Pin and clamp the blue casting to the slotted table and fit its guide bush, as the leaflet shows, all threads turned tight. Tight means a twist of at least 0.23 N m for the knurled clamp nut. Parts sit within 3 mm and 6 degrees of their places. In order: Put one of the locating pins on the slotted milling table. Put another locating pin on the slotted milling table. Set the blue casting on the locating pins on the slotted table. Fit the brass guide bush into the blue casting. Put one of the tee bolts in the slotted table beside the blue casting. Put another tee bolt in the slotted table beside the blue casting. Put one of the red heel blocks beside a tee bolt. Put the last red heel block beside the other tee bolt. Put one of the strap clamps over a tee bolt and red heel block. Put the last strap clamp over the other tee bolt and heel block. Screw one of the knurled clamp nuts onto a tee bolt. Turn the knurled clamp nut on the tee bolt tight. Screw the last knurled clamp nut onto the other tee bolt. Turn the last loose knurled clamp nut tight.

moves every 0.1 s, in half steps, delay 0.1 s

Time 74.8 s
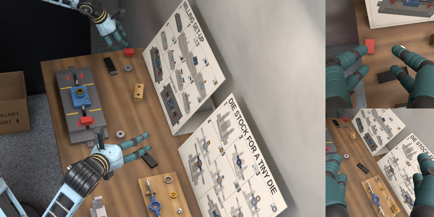C550 R503794469541540582588461475112t519434631i519566631m481566631r481434631e441837412 L493854633553584507514499401036t519526631i519474631m481474631r481526631e388789623

L536548530
L527540513
L515524502
hold
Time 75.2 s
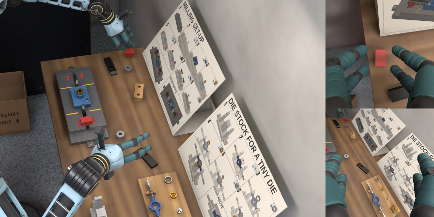C550 R503794469541540582588461475112t519434631i519566631m481566631r481434631e441837412 L499862640553585506513499401036t519526631i519474631m481474631r481526631e397793621

hold
hold
hold
hold
L499498497
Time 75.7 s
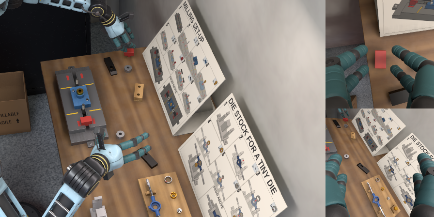C550 R503794469541540582588461475112t519434631i519566631m481566631r481434631e441837412 L499863639553584507514500401036t519526631i519474631m481474631r481526631e398794620

L500498496
hold
hold
hold
L507516500502500501500
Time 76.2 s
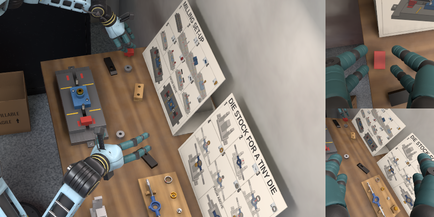C550 R503794469541540582588461475112t519434631i519566631m481566631r481434631e441837412 L500863639553584507514500401036t519526631i519474631m481474631r481526631e398794620

L518534501
L523542500
L521538500
L512522500
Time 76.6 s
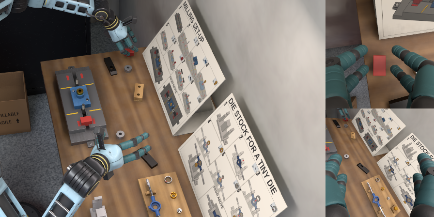C550 R503794469541540582588461475112t519434631i519566631m481566631r481434631e441837412 L503868639553585507514500401036t519526631i519474631m481474631r481526631e402797618

hold
hold
L498500499
hold
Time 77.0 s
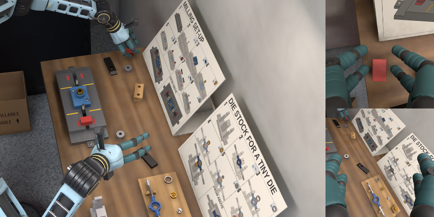C550 R503794469541540582588461475112t519434631i519566631m481566631r481434631e441837412 L504870640553585508514500401036t519526631i519474631m481474631r481526631e405798616

hold
hold
Lm500508502r500492502
Lm500517495r500483495
Lm500517495r500483495
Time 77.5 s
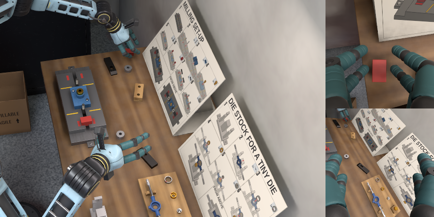C550 R503794469541540582588461475112t519434631i519566631m481566631r481434631e441837412 L504871640553585508514500401036t519526631i519474631m481476632r481523632e405798616

Lm500517494r500483494
Lm500516493r500484493
hold
L497496498
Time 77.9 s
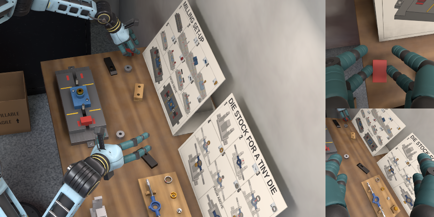C550 R503794469541540582588461475112t519434631i519566631m481566631r481434631e441837412 L504871640553585508514500401036t519526631i519474631m481482630r481517630e405799616

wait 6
L497496498
hold
hold
L498496499
hold
hold
L497484498
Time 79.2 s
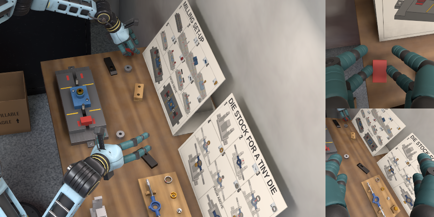C550 R503794469541540582588461475112t519434631i519566631m481566631r481434631e441837412 L504870640553585508514500401036t519526631i519474631m481483630r481517630e405798616

L495468497
L489444491e485466514
L478428482500498500500
L454424459499496502500
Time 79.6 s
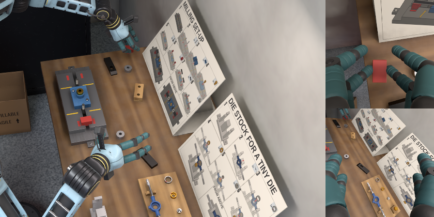C550 R503794470541540582588461475112t519434631i519566631m481566631r481434631e441837412 L503865639553585508514501401036t519526631i519474631m481483630r481517630e403796617

L431430439499494502500
L413448423499492502500
L403464416500490500500
L399480411500490500500
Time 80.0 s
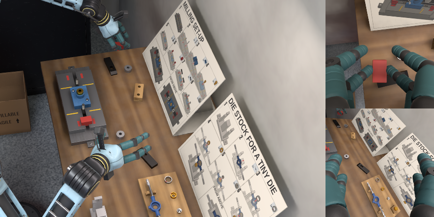C550 R503794469541540582588461475112t519434631i519566631m481566631r481434631e441837412 L492854629552585510518501402036t519526631i519474631m481483630r481517630e391789623

L400490409499490502500
L399498408497490501500
L399500408497490501500
L398504410499492502500
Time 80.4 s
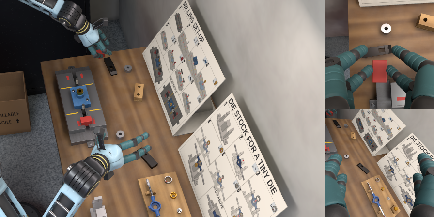C550 R503794469541540582588461475112t519434631i519566631m481566631r481434631e441837412 L473852613552584514525501403036t519526631i519474631m481483630r481517630e373788625

L401510412499492502500
L415518424499494502500
L430526438
L456534460499498502500
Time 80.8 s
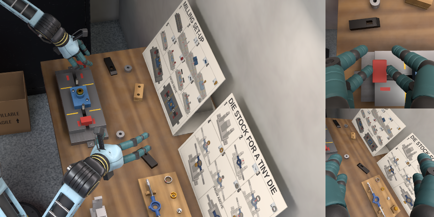C550 R503794469541540582588461475112t519434631i519566631m481566631r481434631e442837412 L459854601551584516528501404036t519526631i519474631m481483630r481517630e365789625

L477536480
L492526493
L497514498
hold
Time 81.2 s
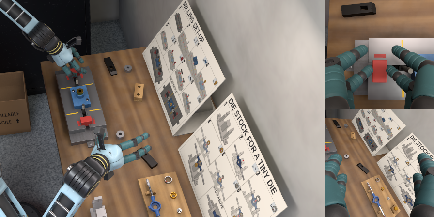C550 R503794469541540582588461475112t519434631i519566631m481566631r481434631e442837412 L456860598551585516529501404036t519526631i519474631m481483630r481517630e364790624

hold
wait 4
L500498500
hold
hold
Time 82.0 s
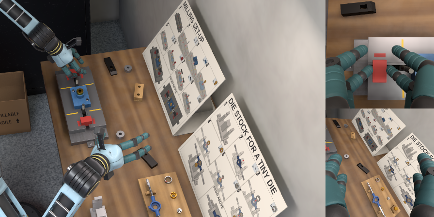C550 R503794469541540582588461475112t519434631i519566631m481566631r481434631e441837412 L455860597551585516529501404036t519526631i519474631m481483630r481517630e364790624

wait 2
L498502499498498499500
L498506499
L500510500497498501500
L500512500
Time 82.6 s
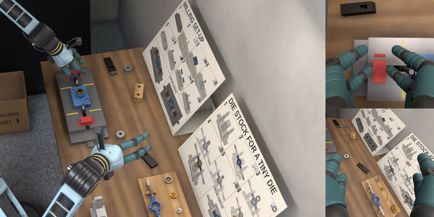C550 R503794469541540582588461475112t519434631i519566631m481566631r481434631e441837412 L456861597551585516529500404036t519526631i519474631m481483630r481517630e364790624

L498514499
L497512498
L497508498
hold
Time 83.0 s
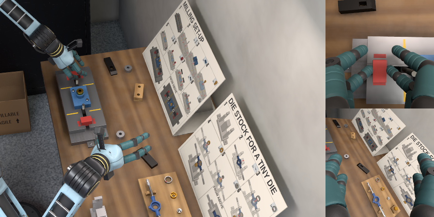C550 R503794469541540582588461475112t519434631i519566631m481566631r481434631e441837412 L456863598550585515530499405036t519526631i519474631m481483630r481517630e365790625

hold
Lm500494500r500505500
Lm500489500r500510500
Lr500509499
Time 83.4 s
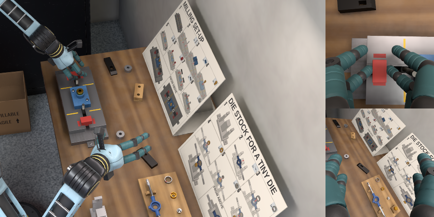C550 R503794469541540582588461475112t519434631i519566631m481566631r481434631e441837412 L456864597550585515530499405036t519526631i519474631m481481629r481519630e366790625

Lm500491500r500510499
Lm500499501r500502501
Lm500503501r500499502
Lr500497502
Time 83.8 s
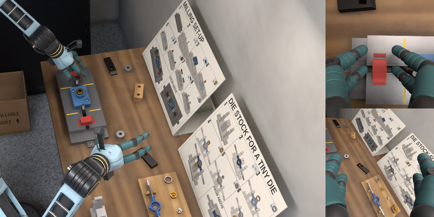C550 R503794469541540582588461475112t519434631i519566631m481566631r481434631e442837412 L456864597550585515530499405036t519526631i519474631m481472630r481528630e366790625

Lm500503501r500497501
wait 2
R497500501
R500500512502500508500
R504500533503500523500
